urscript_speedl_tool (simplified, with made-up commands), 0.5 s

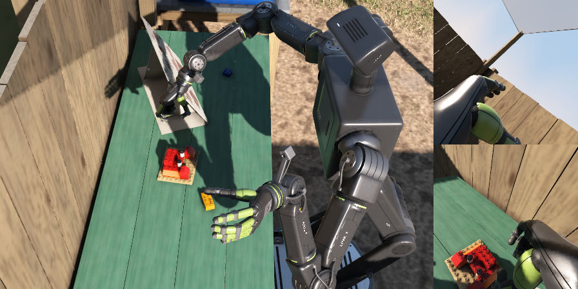R -126 1336 1310, 13 93 -35, -94 0 -34, 28, tips 16 17 107, 17 77 108, 7 43 74, -10 40 66, -21 39 60. L 8 890 630, -98 -16 -11, -16 36 92, 96, tips 15 12 123, 21 -106 124, 4 -106 125, -13 -107 122, -28 -104 102. Base. Camera 1512, 1 74 67, 100 -2 0

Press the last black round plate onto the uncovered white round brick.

halt
